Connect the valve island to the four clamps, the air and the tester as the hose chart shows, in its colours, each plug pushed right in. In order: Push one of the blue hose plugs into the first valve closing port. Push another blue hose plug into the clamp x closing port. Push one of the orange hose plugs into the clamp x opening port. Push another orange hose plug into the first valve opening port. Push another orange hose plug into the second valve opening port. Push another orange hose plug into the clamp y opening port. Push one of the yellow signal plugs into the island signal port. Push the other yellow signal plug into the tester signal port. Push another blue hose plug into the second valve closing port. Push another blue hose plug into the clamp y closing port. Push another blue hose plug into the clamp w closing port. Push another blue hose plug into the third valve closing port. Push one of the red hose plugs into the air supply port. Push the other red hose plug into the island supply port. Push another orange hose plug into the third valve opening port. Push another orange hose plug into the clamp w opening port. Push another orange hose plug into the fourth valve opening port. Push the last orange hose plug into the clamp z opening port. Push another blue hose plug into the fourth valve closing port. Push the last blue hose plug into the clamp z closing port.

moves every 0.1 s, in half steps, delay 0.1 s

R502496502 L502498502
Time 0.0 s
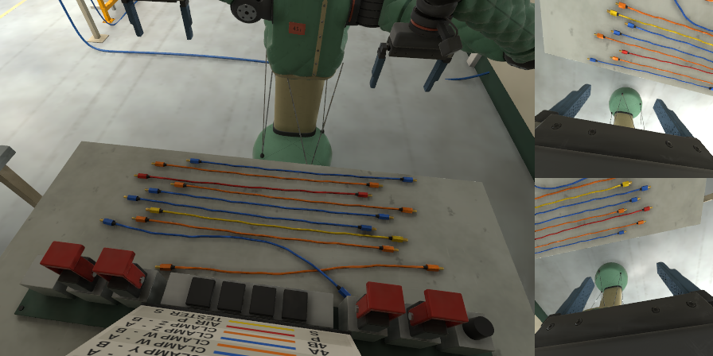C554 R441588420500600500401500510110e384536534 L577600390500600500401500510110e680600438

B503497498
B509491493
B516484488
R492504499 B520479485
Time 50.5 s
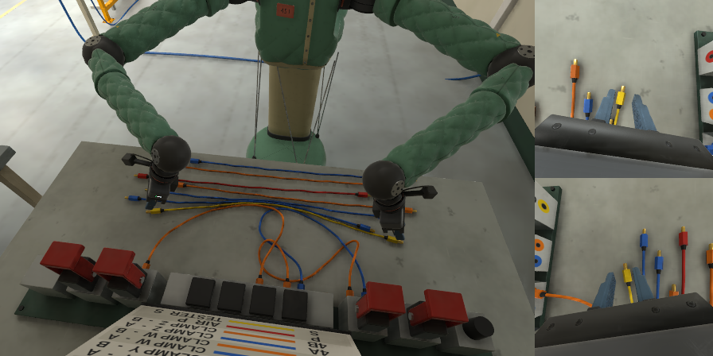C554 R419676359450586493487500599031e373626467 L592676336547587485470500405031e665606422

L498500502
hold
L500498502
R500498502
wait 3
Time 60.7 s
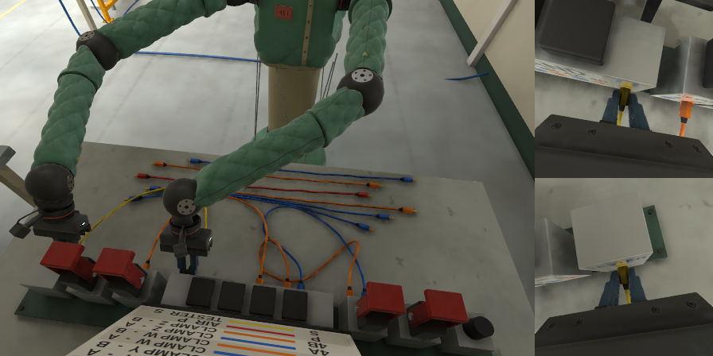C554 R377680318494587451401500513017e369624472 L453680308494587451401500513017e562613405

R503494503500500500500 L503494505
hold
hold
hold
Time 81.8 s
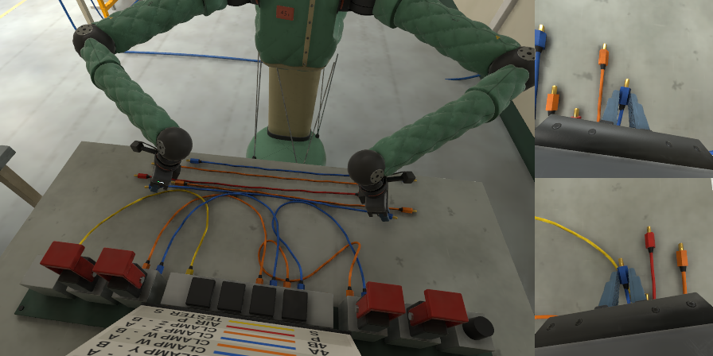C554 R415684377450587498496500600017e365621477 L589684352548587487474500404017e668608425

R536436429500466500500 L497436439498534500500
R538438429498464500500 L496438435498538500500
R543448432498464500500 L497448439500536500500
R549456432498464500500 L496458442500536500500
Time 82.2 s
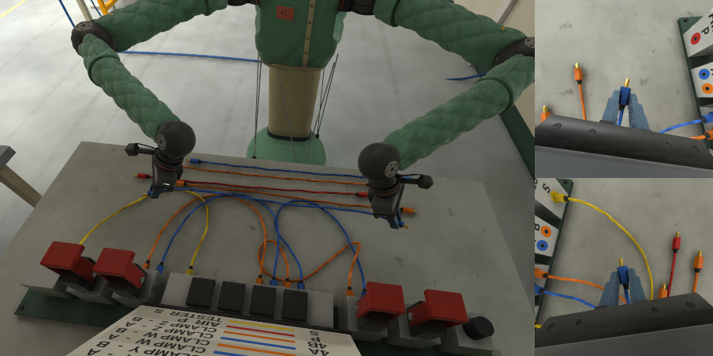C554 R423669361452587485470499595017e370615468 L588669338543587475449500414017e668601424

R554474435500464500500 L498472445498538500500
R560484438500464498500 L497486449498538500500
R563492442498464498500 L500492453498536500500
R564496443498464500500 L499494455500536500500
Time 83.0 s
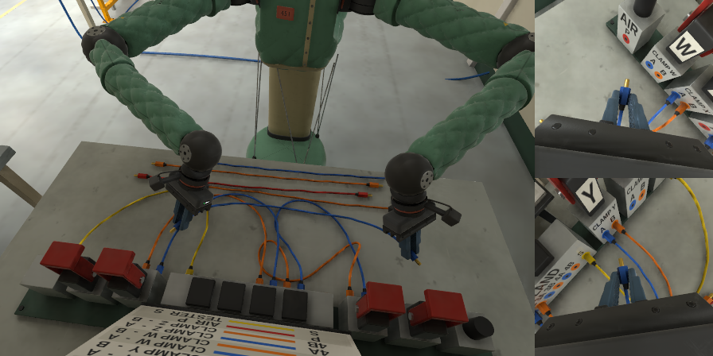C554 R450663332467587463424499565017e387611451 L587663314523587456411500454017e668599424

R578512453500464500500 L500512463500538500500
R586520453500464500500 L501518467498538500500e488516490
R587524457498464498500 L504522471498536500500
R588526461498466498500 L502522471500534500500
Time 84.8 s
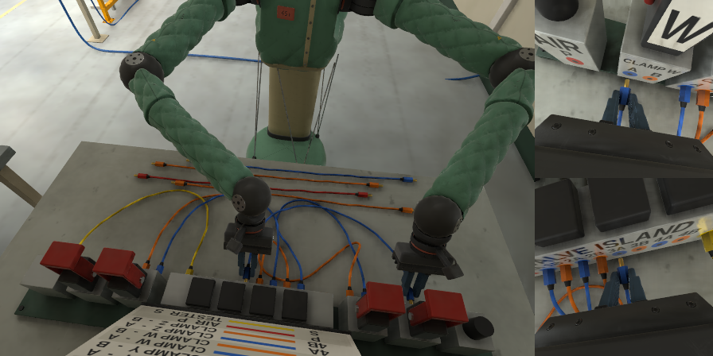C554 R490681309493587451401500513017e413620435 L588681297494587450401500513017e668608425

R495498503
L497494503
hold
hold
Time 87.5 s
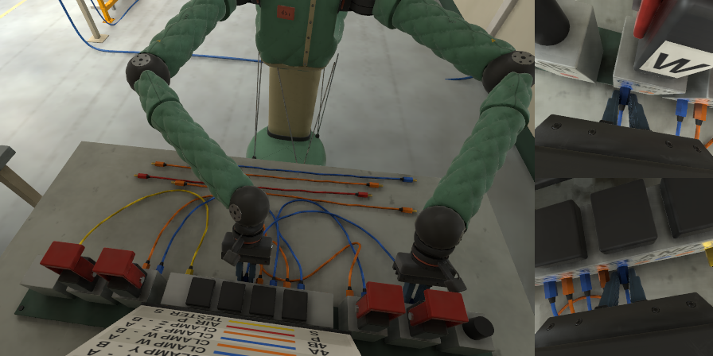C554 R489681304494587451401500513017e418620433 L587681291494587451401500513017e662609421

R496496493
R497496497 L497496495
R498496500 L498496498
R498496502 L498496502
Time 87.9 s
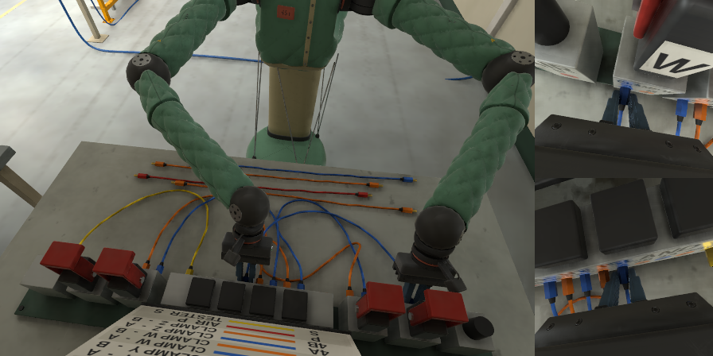C554 R489681304494587451401500513017e418620433 L587681291494587451401500513017e662609421

R497496505
L498496502
hold
hold
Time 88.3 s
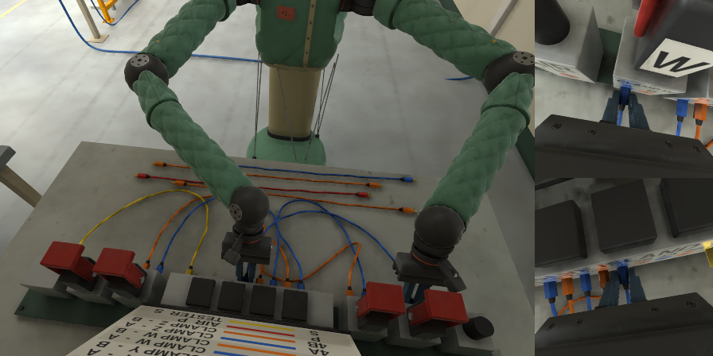C554 R489681304494587450401500512017e417620433 L587681291494587450401500513017e663609421

R499496504500500500515 L498496502500500500515
R499496504500500500507 L498496502500500500507
hold
hold
hold
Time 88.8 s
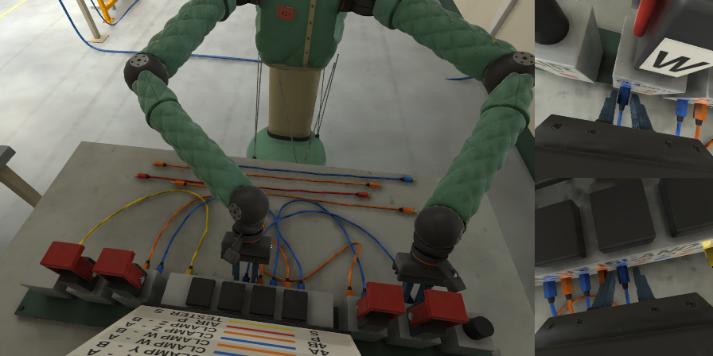C554 R489681304494587450401500512031e417620434 L587681291494587450401500513024e663609421

R498496502
R497490505 L499490506
R498482509500502500500 L498480511
R494472520500504500500 L498470519500496500500
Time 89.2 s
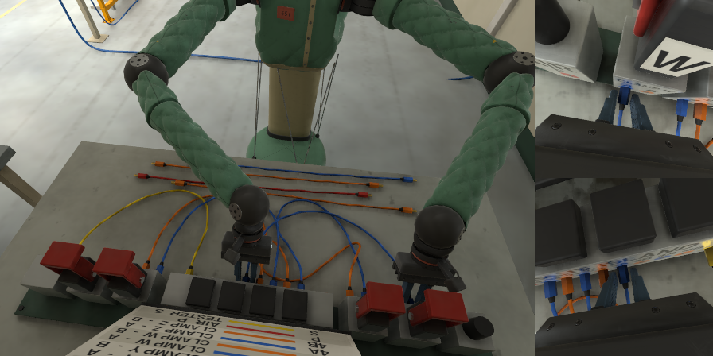C554 R489680304494587450401500512024e417620434 L587680292494587450401500513024e663609422

R482464532500508500500 L498462531500490500500
R464462544500516500500 L497462544500482500500
R451468558500524500500 L493468555500474500500
R440480564500530500500 L492478559500470500500e500490498
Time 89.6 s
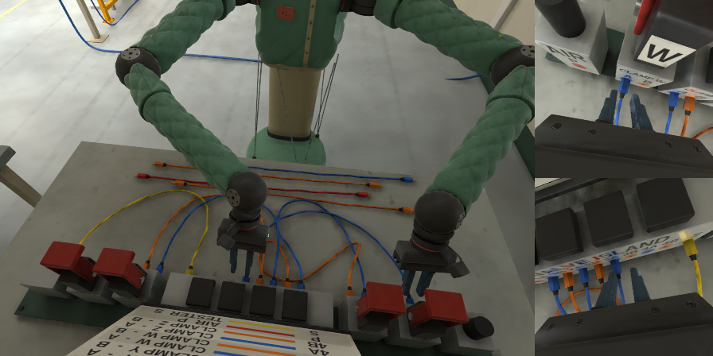C554 R485674310490586451402500520024e410616436 L587674298497587450400500505024e667605424

R432486566500534500500 L491484563500466500500e495490497
R430488566502534500500 L491486563500464500500
R429490568502534500500 L491490563502464500500
R427490569500536500500 L491490563502464500500
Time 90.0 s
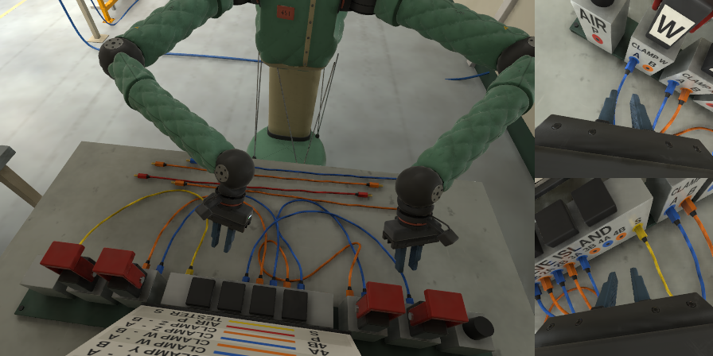C554 R472670324479586455409500542024e398614444 L585670311510586450402499480024e670602426

R430494566500536500500 L491492563500464500500
R429496568502536500503 L491494565500464500503
R431496568502534500500 L491494563502464500500
R429498568500534500500 L491496563502464500500
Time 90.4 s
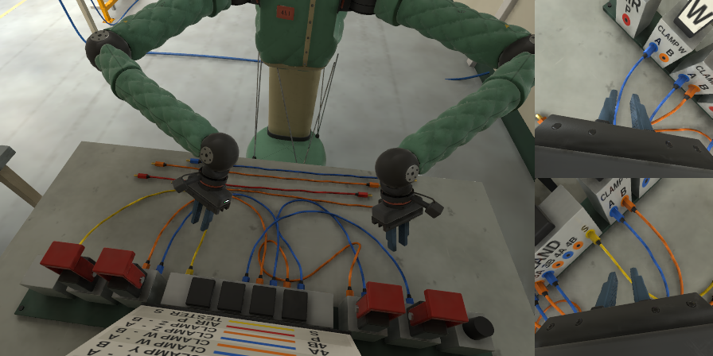C554 R456669339468586462424500565024e387613452 L584669325522586455411499454026e671601426

R430500566500534500500 L491498563502464498500
R429498568502536500500 L491498565500464498500
R429498568502536500500 L489496564500464500500
R429500568502534502503e487510515 L491498563502464500503e479504486
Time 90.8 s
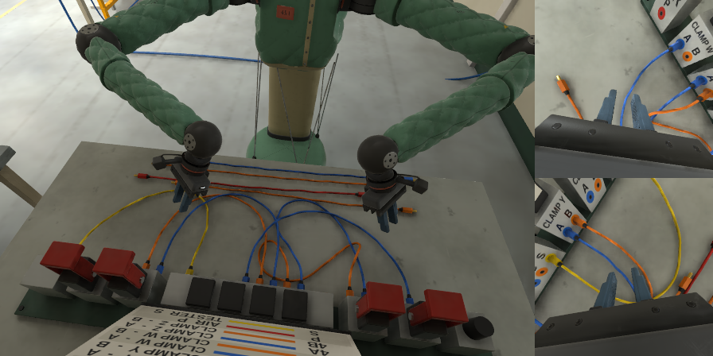C554 R443669352460586470440501580027e376613462 L582669337533586462425500434027e670601426

R429500568500534502500e471516535 L491500563502464500500
R429502570500534500500 L491502565500464500500
R431506568500534498500 L491506565500464500500
R432506566500536500500 L491506563502464500500
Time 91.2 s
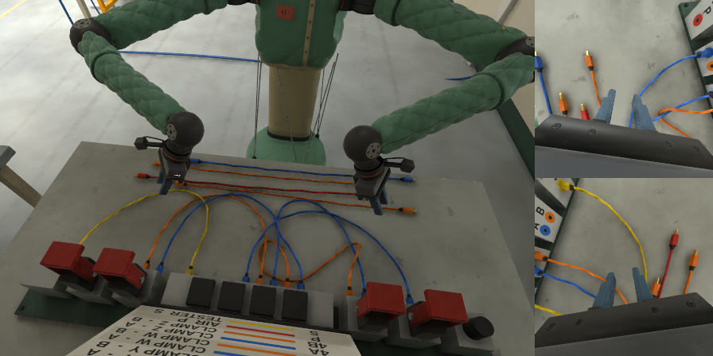C554 R426670369453586483466500594030e367615473 L580669352543586474448499414030e668602425

R431508568502536500500 L491510563502464500500
R432510566502534500500e488510521 L493510563500464500500e479472486
R438510562500532500500 L495510560500466500500e474452485
R447510556500526500500 L494508550500470500500e477464487
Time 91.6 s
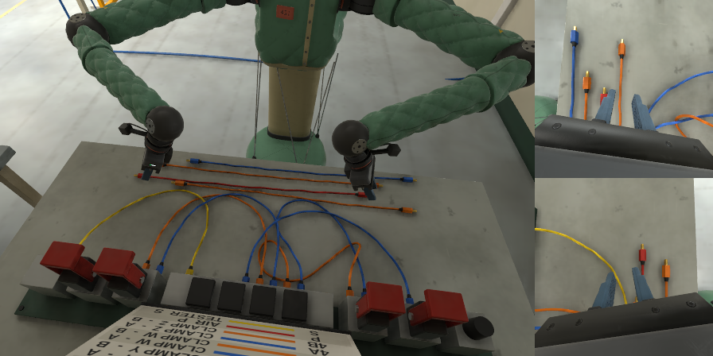C554 R410672383450587497493500600030e359616484 L579672366548586486474500404030e666601423

R458514544500520500500 L496516538502478502500e479476488
R477518525500514502500 L499516523502486502500e481484490
R492514510 L502516512e488500492
R498506502 L503508503
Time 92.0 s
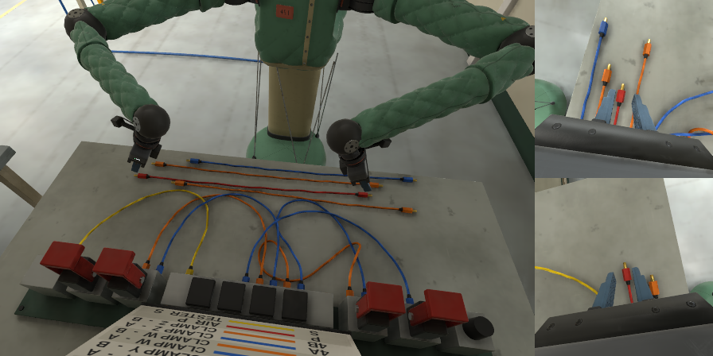C554 R401675392450587504508500600030e354618492 L577675374550586495490500401030e664594422

R501500504500500500500
L500498502
hold
L502498502
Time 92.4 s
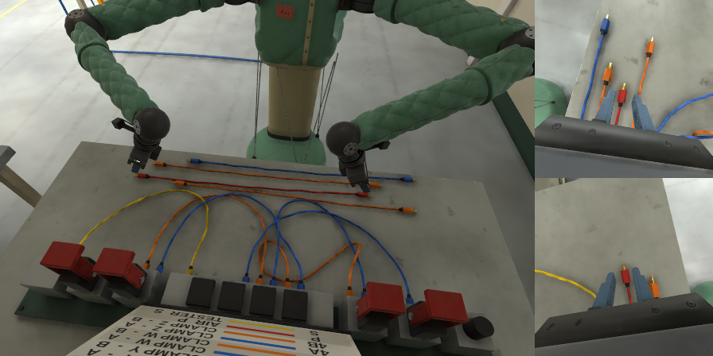C554 R400677393450586505510500600030e354618493 L577677375550587496491500400030e664594422

hold
L502498502
hold
R502496502
R506496501 L504498501
hold
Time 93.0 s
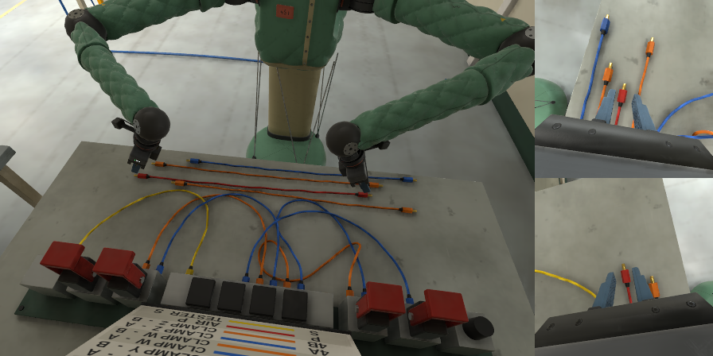C554 R400677393450587505509500600030e354618493 L577677375550587496491500400030e664594422

hold
R502496502
L503498503
hold
R502506500 L502506502
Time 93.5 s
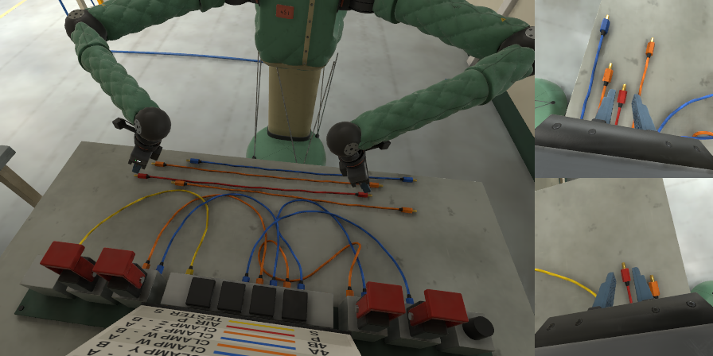C554 R401677392450587505509500600030e354618492 L578677375550587496491500400030e664595422

R502518500 L502518500
R502530500 L504532499498502500500
R502536500 L502540502
R502536502500502500500 L503540503
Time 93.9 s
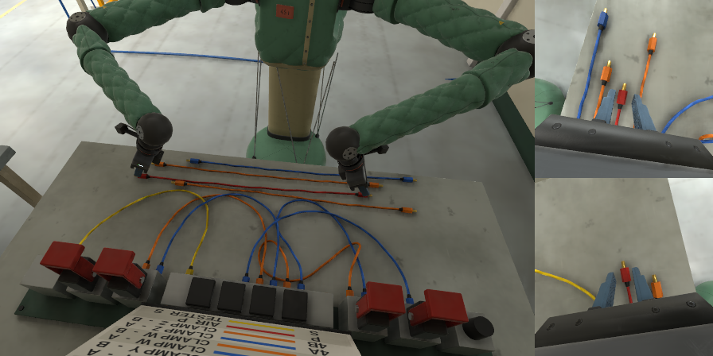C554 R401683392450587505509500600030e355619492 L578683375550587495490500400030e664597422

R502532502 L502534502
R502522502 L502522502
R502510502 L500510502
L500502502
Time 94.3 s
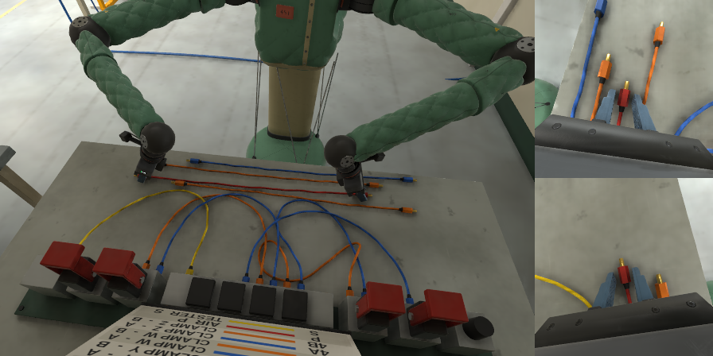C554 R401689392450587505510500599030e356622491 L578689375550587495490500400030e663601421

hold
R502496502500500500470 L500498502500500500470
hold
hold
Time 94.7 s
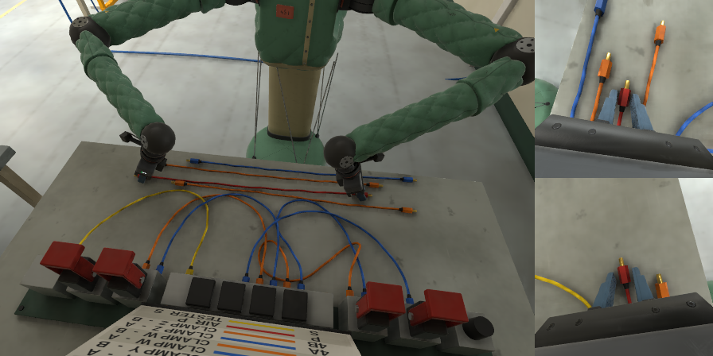C554 R401690392450587505510500599027e356623491 L578690375550587495490500400018e663601421

hold
R502494502 L502494502
R502484500500498500500 L502484500500502500500
R509470492500494500500 L502470491500506500500
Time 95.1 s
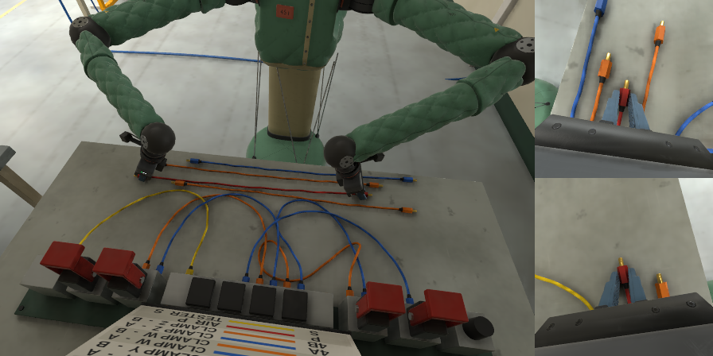C554 R401689392450587505510500599017e356623491 L578690375550587495490500400017e663601421

R520454479500490500500 L506456478500510500500
R533446462500484500500 L508448461500516500500
R547440441498476500500 L510442443500526500500e489468496
R554440429498470500500 L514444430500532500500e491468498
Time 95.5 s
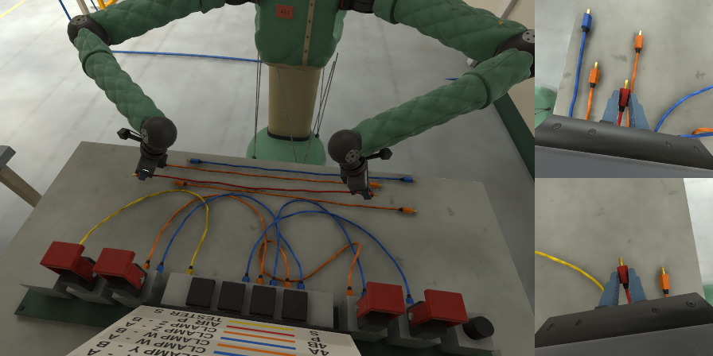C554 R406680385450587500500500600017e357620487 L579680368549587490480500402017e664596422

R559442422500468500500 L512444424500534500500e491474498
R563444421500466500500 L512444424500534500500e496480499
R566450425498466500500 L515450425498534500500e496484499
R570458428498466500500 L518458429498534500500e496488499
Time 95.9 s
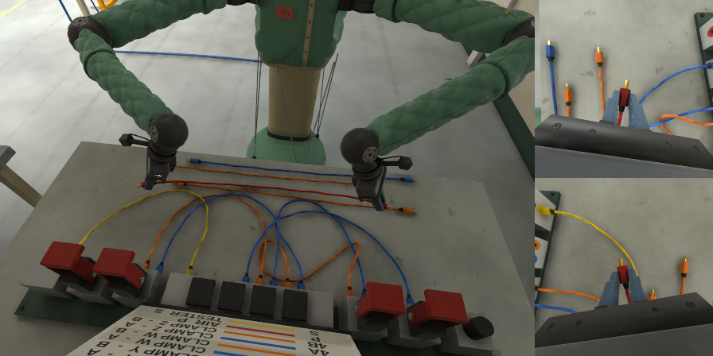C554 R417669370451587490479499598017e365615475 L581670353546587480458501409017e664589423

R577468430498468500500 L518470433498534500500e498492500
R584480433500468500500 L521480436500534500500
R589490438500468500500 L522488442500534500500
R592494442498468500500 L521494446498532500500
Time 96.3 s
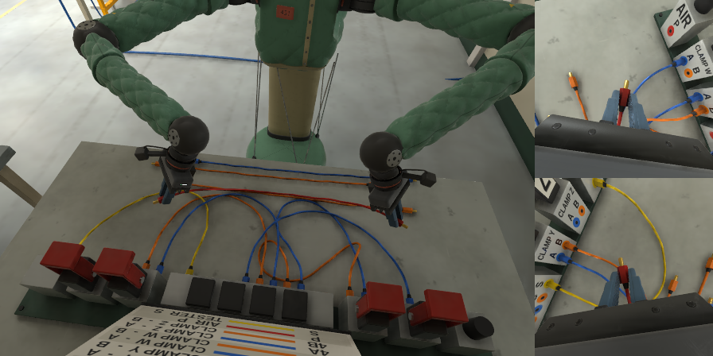C554 R436663352456587477452499588017e376612462 L585663335538587468434501425017e666586424

R594496443498468500500 L524496448498532500500
R594498443500468498500 L524496448498532500500
R592498442500470498500 L524496448498532502500
R594498441498468498500 L521496446500534500500
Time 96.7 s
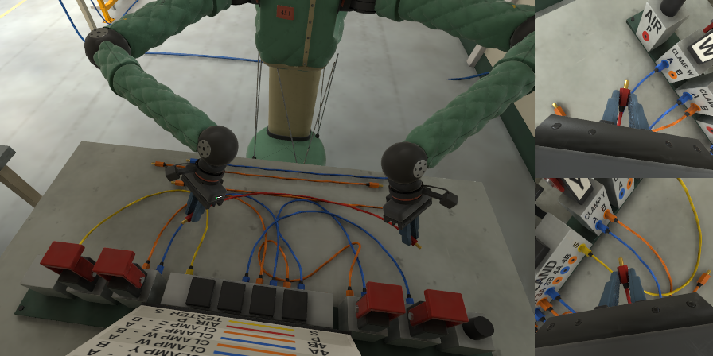C554 R457663338463587467433499574017e388611450 L591663323528587459418500443017e669587426

R593498445498468500500 L522498448500532500500
R595502447500468500500 L523500452500530500500
R596504451500472498500 L524504458498530500500
R599508456498474498500 L525508464498528500500
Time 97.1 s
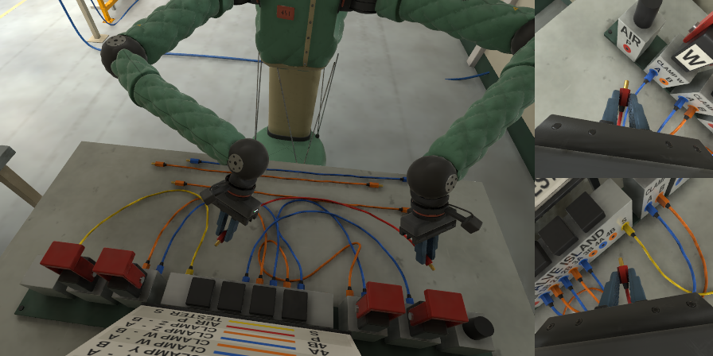C554 R478664325472587459417499556017e403611440 L596664311518587454406500465017e671589428

R600512462498474500500 L528510469500526500500
R601514466500474500500 L527512472500526500500
R603516466500476498500 L525514474498526500500
R603516466498476498500 L525514474498526500500e492518491
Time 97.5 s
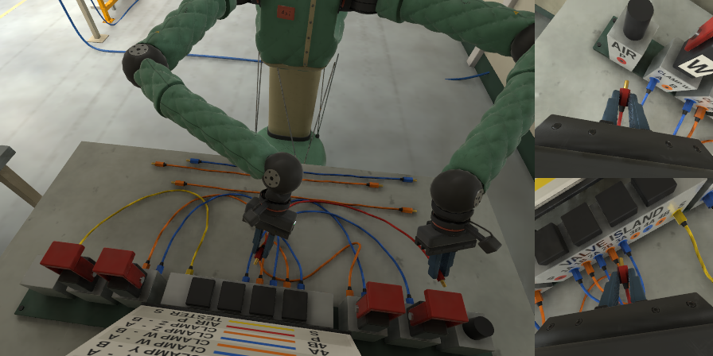C554 R501667316480587454408499539017e419612432 L602667304508587451401500485017e674592430

R603516466498476498500 L527512472500526500500
R597516467500476498500 L527512474500524500500
R590518471500478500500 L526516476500522500500
R573518476498482500500e586528484 L518518480498518500500
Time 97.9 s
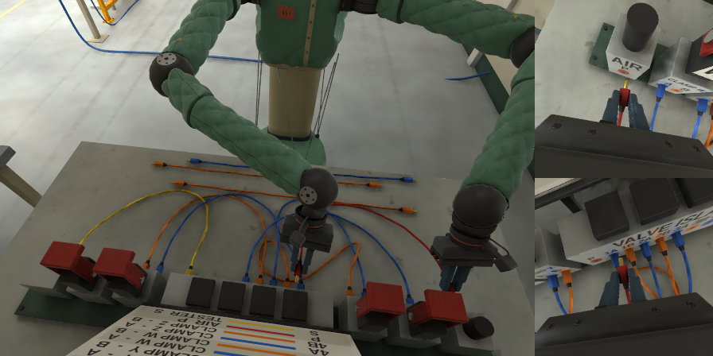C554 R524671308489587452402500522017e438614425 L608671297498587450400500504017e676594430

R554522482498486498500e571532489 L512522487500514500500
R529528490500492498500e554536495 L507524494500508498500
R509526496e540530497 L500524498
R502520502 L498522500
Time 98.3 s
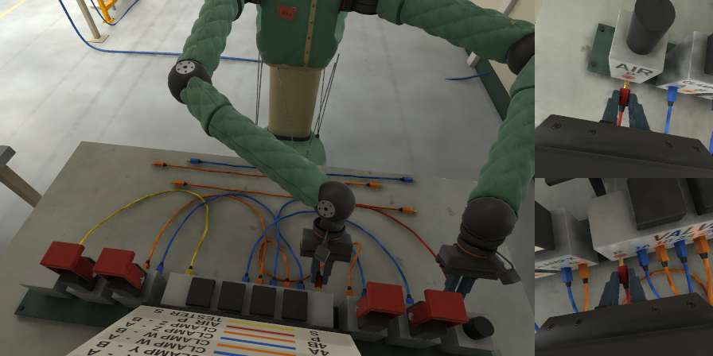C554 R534677304494587451401500513017e449618423 L611677294494587450401500513017e676598430

R498510502 L498510502
R499504504 L501502504
R499500504
hold
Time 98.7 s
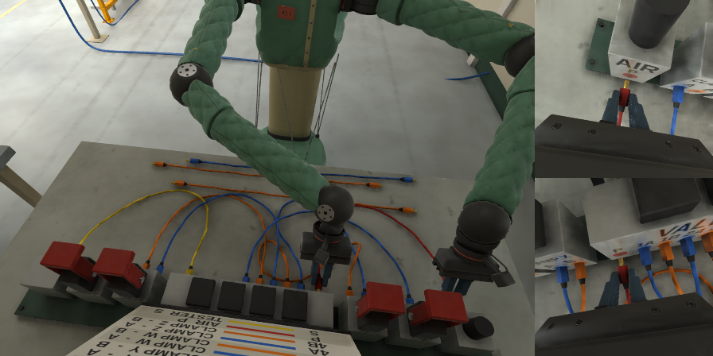C554 R534680304494587450401500513017e450620423 L611680294494587450401500512017e675600430

hold
L497496503
hold
L497496503
R495496503 L495494503
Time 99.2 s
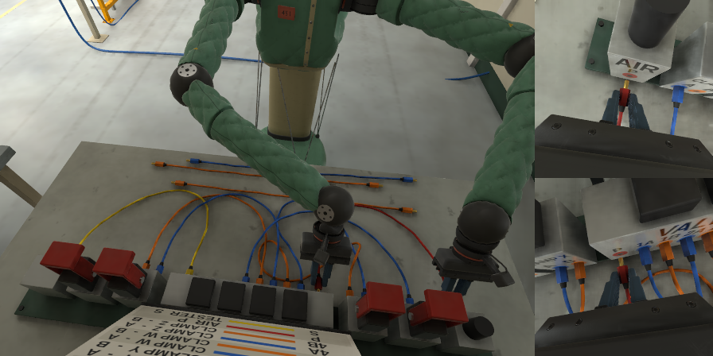C554 R534680304494587451401500513017e450620423 L611681294494587450401500512017e675600429

hold
hold
R499496504
hold
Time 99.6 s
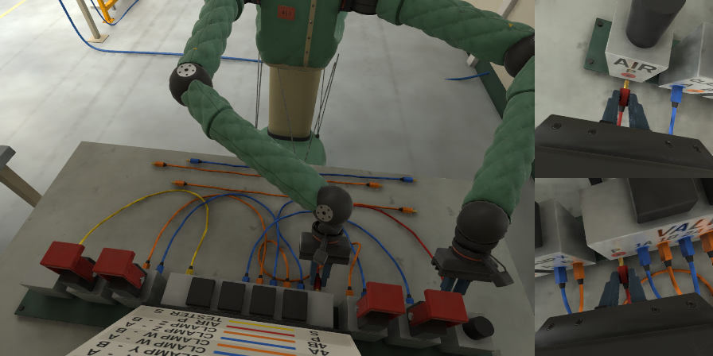C554 R534680304494587451401500513017e449620423 L610680294494587450401500512017e675600429

hold
L498496502
R498496500 L498496498
R499496496 L497496495
R499496494 L496496493
R499496494 L496496493
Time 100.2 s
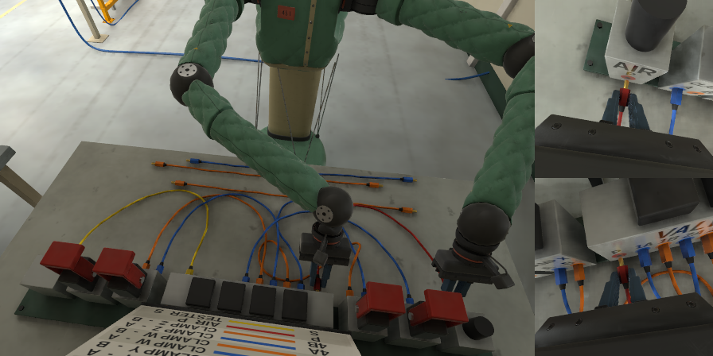C554 R534680303494587451401500513017e450620423 L610680293494587450401500512017e674600429

R499496494 L496496493
R497496495 L497496495
R496496493 L497496495
R496496491 L496496493
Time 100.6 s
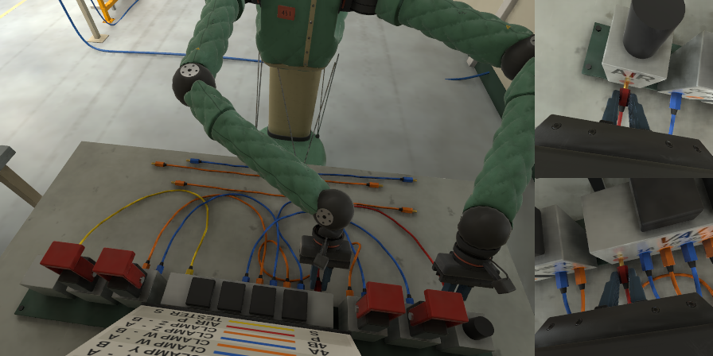C554 R534680301494587451401500513017e452620423 L610681291494587450401500513017e672600427

R496496491 L498496490
R496498491 L498496490
R496498491 L498496490
R496498489498500500500 L497496488498500500500
